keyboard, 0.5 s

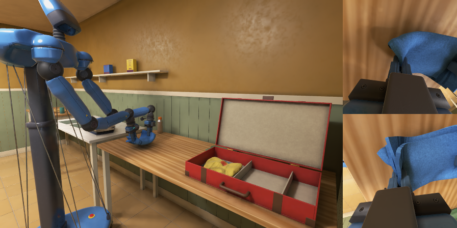R -294 428 1384, 12 98 17, 58 -21 78, 10. L -191 426 1522, -6 99 -13, -60 -14 -79, 9. Base. Camera 1308, 0 16 99, 100 0 0

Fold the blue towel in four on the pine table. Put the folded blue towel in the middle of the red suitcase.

R> r49 x5 L> r49 x4
